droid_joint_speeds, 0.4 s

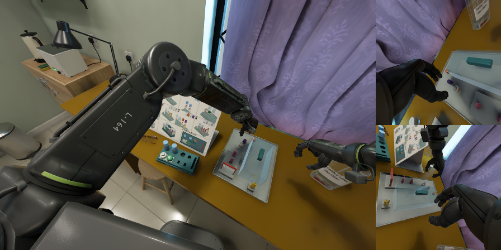R joints 92 91 -97 130 79 -50 14, 419 -303 963, 0 0 -100, 88 47 0, 31, tips 12 18 104, 20 61 105, 6 61 105, -8 34 55, -18 32 50. L joints 108 -11 -139 72 112 -18 29, 556 -143 890, -2 1 -100, -67 74 2, 33, tips 13 -17 104, 20 -62 105, 5 -62 105, -8 -34 55, -18 -33 50. Torso joints 702. Base. Head 14 49. Camera 129 16 1369, 64 17 -75, 25 -97 0

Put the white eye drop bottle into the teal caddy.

[0.00, 0.01, 0.00, 0.00, 0.00, 0.00, 0.00, 0.63, 0.000, 0.000, 0.000, 0.000, 0.000, 0.000, 0.000, 0.000, 0.000, 0.000, 0.000, 0.000, 0.000, 0.000, 0.000, -0.25, -0.08, -0.04, -0.18, -0.57, -0.04, 0.60, 0.59, 0.000, 0.000, 0.000, 0.000, 0.000, 0.000, 0.000, 0.000, 0.000, 0.000, 0.000, 0.000, 0.000, 0.000, 0.000, -0.001, 0.000, 0.000, 0.000, 0.00, 0.00]
